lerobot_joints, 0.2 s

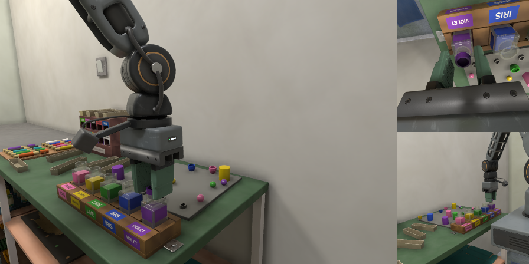R joints 23 17 129 0 34 -24, 376 -134 94, 0 0 -100, -2 100 0, 34. Torso joints 508. Base. Camera 143 -418 250, 77 61 -18, 62 -78 -1
{"j1.pos": 22.8, "j2.pos": 16.9, "j3.pos": 129.4, "j4.pos": -0.4, "j5.pos": 33.7, "j6.pos": -23.8, "grip.pos": 37, "t1.pos": 508.4, "forward.pos": 0.0, "left.pos": 0.0, "turn_left.pos": 0.0}

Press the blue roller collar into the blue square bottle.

{"j1.pos": 22.8, "j2.pos": 16.9, "j3.pos": 129.4, "j4.pos": -0.5, "j5.pos": 33.4, "j6.pos": -23.7, "grip.pos": 37, "t1.pos": 509.0, "forward.pos": -0.1, "left.pos": 0.0, "turn_left.pos": 0.0}
